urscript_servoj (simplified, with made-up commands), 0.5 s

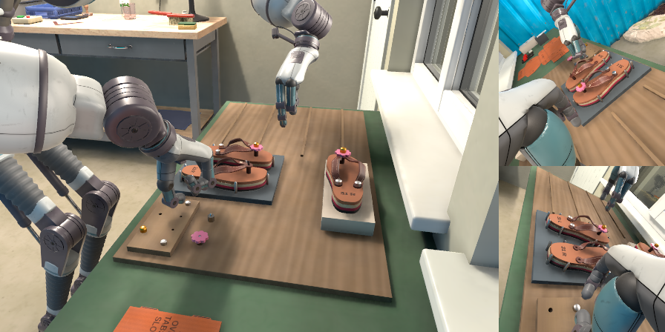R joints 97 74 -89 113 -85 40 149, 610 -295 38, -1 0 -100, 48 88 0, 8, tips 24 38 133, 26 79 135, 9 54 93. L joints 117 38 -102 86 123 -54 -64, 752 67 101, 1 -1 -100, 13 99 -1, 47, tips 21 -12 154, 21 -104 155, 9 -54 93. Torso joints 413. Base. Camera 880 -910 464, -21 86 -47, 97 23 0
right: servoj([1.7013, 1.2833, -1.5614, 1.9720, -1.4826, 0.7017, 2.6089])
right: rq_move(238)
right: set_thumb([0.024, 0.038, 0.133])
right: set_index([0.026, 0.079, 0.135])
right: set_middle([0.009, 0.054, 0.093])
left: servoj([2.0345, 0.6626, -1.7793, 1.5035, 2.1398, -0.9501, -1.1106])
left: rq_move(154)
left: set_thumb([0.021, -0.012, 0.154])
left: set_index([0.021, -0.104, 0.155])
left: set_middle([0.009, -0.054, 0.093])
set_torso([0.413])
set_base([0.000, 0.000, 0.0000])

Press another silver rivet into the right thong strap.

right: servoj([1.6997, 1.2702, -1.5953, 1.9626, -1.4988, 0.6679, 2.6105])
right: rq_move(240)
right: set_thumb([0.024, 0.039, 0.133])
right: set_index([0.026, 0.077, 0.136])
left: servoj([2.0334, 0.6623, -1.7794, 1.5028, 2.1400, -0.9499, -1.1113])
left: rq_move(153)
left: set_thumb([0.021, -0.011, 0.154])
left: set_index([0.022, -0.104, 0.155])
